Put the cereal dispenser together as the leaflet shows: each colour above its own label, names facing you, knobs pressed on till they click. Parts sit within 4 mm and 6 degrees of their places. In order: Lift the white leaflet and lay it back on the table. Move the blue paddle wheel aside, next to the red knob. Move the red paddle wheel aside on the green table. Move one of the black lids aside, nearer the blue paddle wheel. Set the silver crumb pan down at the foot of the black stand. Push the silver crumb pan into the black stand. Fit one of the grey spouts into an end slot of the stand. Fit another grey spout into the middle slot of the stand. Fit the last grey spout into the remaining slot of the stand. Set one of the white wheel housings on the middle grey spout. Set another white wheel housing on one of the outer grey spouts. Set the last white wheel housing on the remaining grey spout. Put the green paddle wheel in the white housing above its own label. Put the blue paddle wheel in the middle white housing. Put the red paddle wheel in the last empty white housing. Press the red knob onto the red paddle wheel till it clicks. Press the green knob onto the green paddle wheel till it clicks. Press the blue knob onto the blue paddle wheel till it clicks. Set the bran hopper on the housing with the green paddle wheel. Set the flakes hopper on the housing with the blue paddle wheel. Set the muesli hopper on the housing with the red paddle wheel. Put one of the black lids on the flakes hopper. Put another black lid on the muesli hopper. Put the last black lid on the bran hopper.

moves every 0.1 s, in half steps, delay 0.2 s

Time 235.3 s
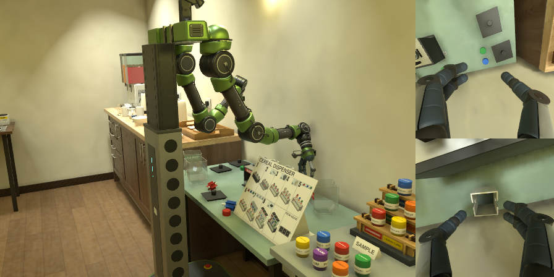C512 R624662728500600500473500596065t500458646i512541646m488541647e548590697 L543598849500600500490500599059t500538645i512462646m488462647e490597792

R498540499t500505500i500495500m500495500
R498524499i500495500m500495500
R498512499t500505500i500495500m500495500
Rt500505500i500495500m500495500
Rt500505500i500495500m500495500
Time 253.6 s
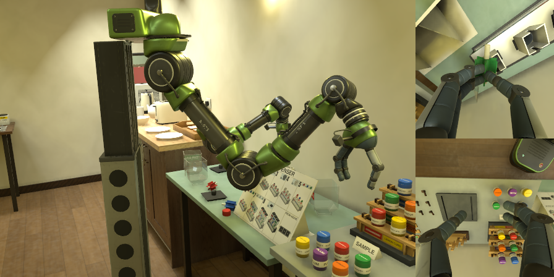C512 R596581487500600502448498586064t500459645i512540646m488540646e526583522 L586616700500600500525500597000t500507644i512493646m488494646e504593662

hold
hold
hold
hold
hold
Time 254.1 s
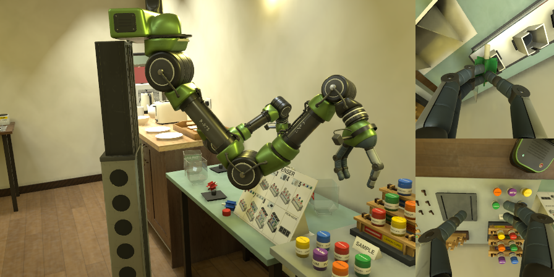C512 R595581487500600501448499586064t500459645i512540646m488540646e526583522 L585616700500600500525500597000t500507644i512493646m488494646e504593662

L500500504500492498500
L503502508500482496500
L507504509501470492500
L509506513501462490500
L511508513501458488500
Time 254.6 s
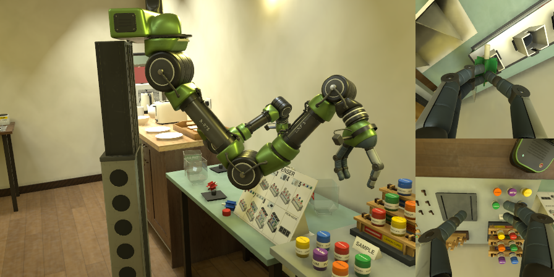C512 R596581487500600501448499586064t500459645i512540646m488540646e526583522 L586616701502600500518500598000t500507644i512493646m488494646e504593662

L511508515501456488500
L511508515501456488500
L511508515501456488500
L509510513501456488500
L509512511501456488500
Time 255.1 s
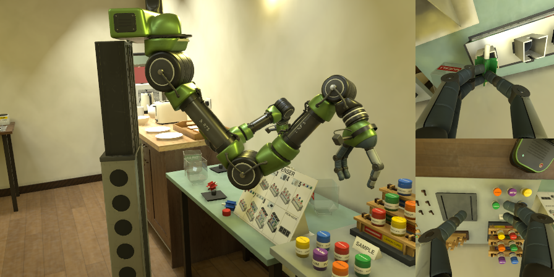C512 R596581487500600501448499586064t500459645i512540646m488540646e526583522 L589618704509600502490499599000t500507644i512493646m488494646e507591663

L507514511501456490500
L505516510501460490500
L502522506501470492500
L500528504
L498526500500490498500
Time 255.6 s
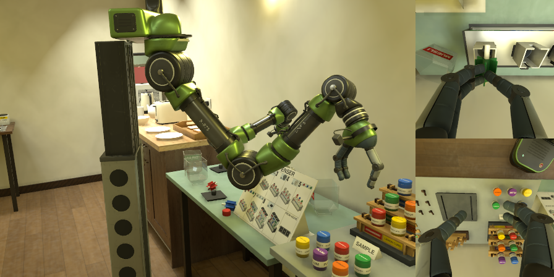C512 R596581487500600501448499586064t500459645i512540646m488540646e526583522 L591621706515599506463500593000t500507644i512493646m488494646e509590664

L498522500
L498514500
L498508500500500500500
L498504500
L498502500
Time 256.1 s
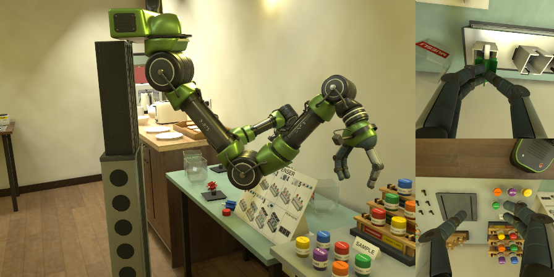C512 R596581487500600501448499586064t500459645i512540646m488540646e526583522 L591626706516599507459500591000t500507644i512493646m488494646e508591663

hold
hold
hold
L498510498500502500500
L498518496
L498526494500504500500
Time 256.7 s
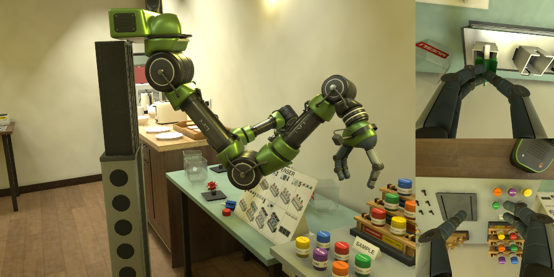C512 R596581487500600501448499586064t500459645i512540646m488540646e526583522 L591626706516599507459500591000t500507644i512493646m488494646e508591663

L498524496
L494518497
L492514497
L490512497
L494514498
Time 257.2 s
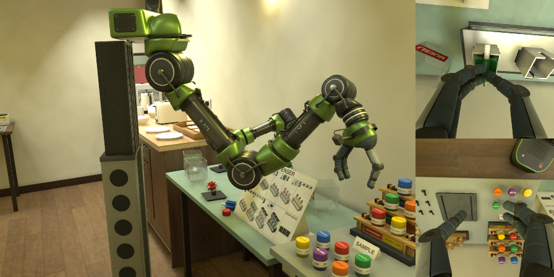C512 R596581487500600501448499586064t500459645i512540646m488540646e526583522 L591630705516599507461500592000t500507644i512493646m488494646e507592663

L500516502497500508500t500486493i500517491
L506516503491500517500
L513516507488500525500
L513516507488500527500
L508512505492500521500
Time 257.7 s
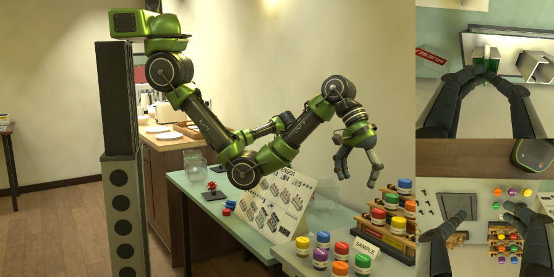C512 R595581487500600501448499586064t500459645i512540646m488540646e526583522 L591634705509600504461500592000t500508644i512493646m488494646e510590664

hold
hold
hold
hold
hold
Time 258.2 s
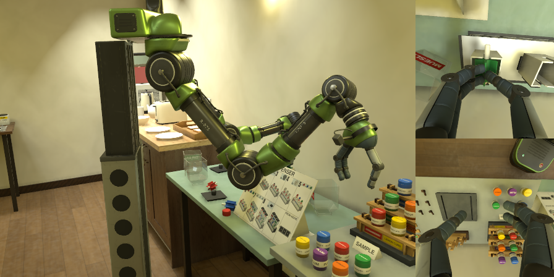C512 R596581487500600501448499586064t500459645i512540646m488540646e526583522 L592636706500600500461500592000t500508644i512493646m488494646e516586666

L500504500
L498510500
L498516500
L496518500
L498516500
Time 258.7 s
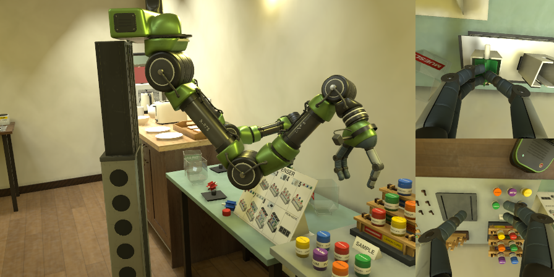C512 R596581487500600501448499586064t500459645i512540646m488540646e526583522 L592637706500600500461500592000t500508644i512493646m488494646e516586666

L498510500t500489496i500513494m500514493
L498506500t500496499i500504498m500505498
Lt500501500i500499500m500499500
Lt500502500i500498500m500498500
Li500498500m500498500
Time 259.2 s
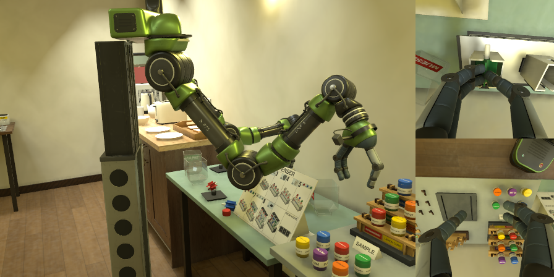C512 R596581487500600501448499586064t500459645i512540646m488540646e526583522 L592639706500600500461500592000t500508645i512492646m488493647e516586666

L498498500t500501499
hold
hold
L498498500t500501500i500498499m500498499
L498494500i500498500
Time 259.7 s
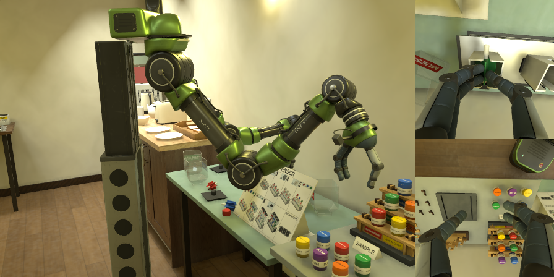C512 R596581487500600501448499586064t500459645i512540646m488540646e526583522 L592639706500600500461500592003t500510644i512490646m488491647e516586666

L498492500t500503501i500495500m500494500
L498486500t500505501
L496482500t500505501
L490466501496504500500i500498501m500497501
L480454504492510501500
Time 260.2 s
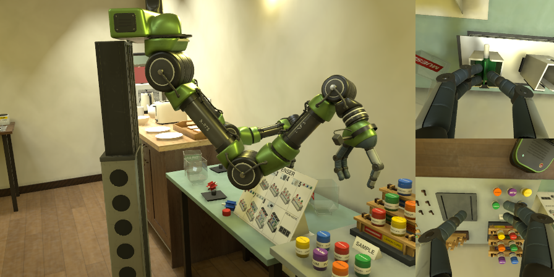C512 R596581487500600501448499586064t500459645i512540646m488540646e526583522 L592638706500600500461500592011t500514645i512486646m488486646e516586666

L460450507486520501500m500499500
L441456511480528502500
L419476511476534502500t500501501
L405494512474538502500t500497501i500503500m500503500
L394514509474538502500t500496499i500505499m500504499
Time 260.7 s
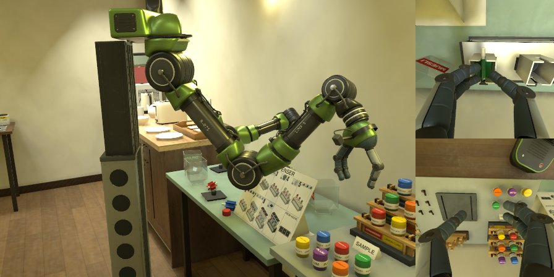C512 R596581487500600501448499586064t500459645i512540646m488540646e526583522 L586631707499600493470507595015t500516645i512484647m488484647e510589667

L388528507474540502500t500497500i500503500m500503500
L384538504474540500500t500493497i500506498m500505498
L380546500474540500500t500500501i500499500m500500501
L377548494474540500500i500499500
L378550486474540502500t500503501
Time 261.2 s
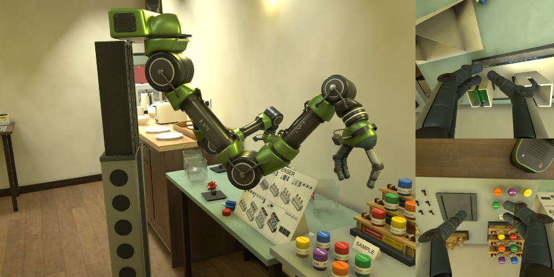C512 R596581487500600501448499586064t500459645i512540646m488540646e526583522 L566634708494597476495523597005t500511644i512490646m488489646e493597666

L380552476476540502500
L383552463478540500500
L388554453480542500500
L393556447480542500500
L401560446482542499500
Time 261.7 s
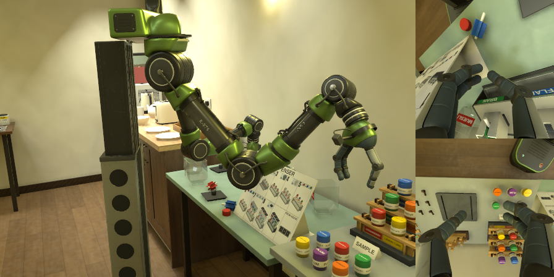C512 R596581487500600501448499586064t500459645i512540646m488540646e526583522 L543644704485592464521539590009t500513645i512488646m488487647e475602659

L411562447482540499500
L430560458486536499500
L451558468490528499500
L470552480494518500500
L485546491
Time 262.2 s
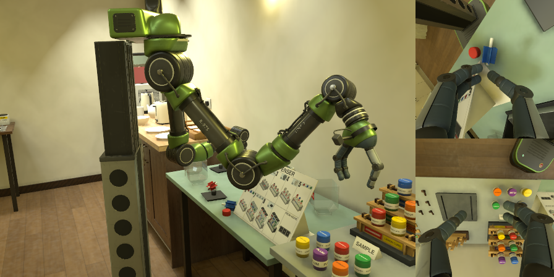C512 R595581487500600501448499586064t500459645i512540646m488540646e526583522 L526655694475587459543548576009t500513645i512488646m488487647e463603651

L494530497
hold
L498506500
hold
hold
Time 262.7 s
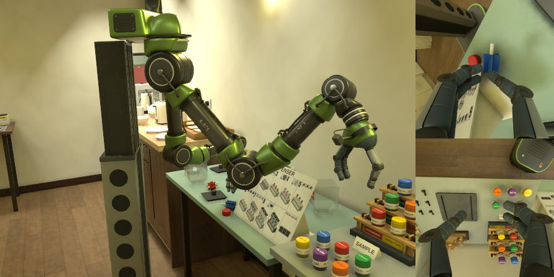C512 R596581487500600501448499586064t500459645i512540646m488540646e526583522 L523662692472587458547550573009t500513645i512488646m488487647e462603650

hold
L496514494500494498500
L493530491498490498500
L491548487498488498500
L491556487498488500500
L493556491500492500500
